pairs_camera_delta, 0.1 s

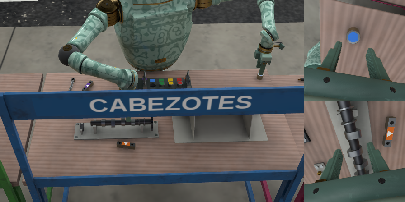R -103 58 1713, -2 70 71, 4 71 -70, 48. L 554 -164 2010, -3 71 70, 1 70 -72, 48. Base. Camera 1359, 1 -71 -70

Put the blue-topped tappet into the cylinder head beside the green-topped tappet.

R: position x=+0 y=+0 z=+0 rotation rx=-0.1 ry=+0.0 rz=+0.0 | L: position x=+7 y=-1 z=+3 rotation rx=+0.4 ry=-0.1 rz=-0.3
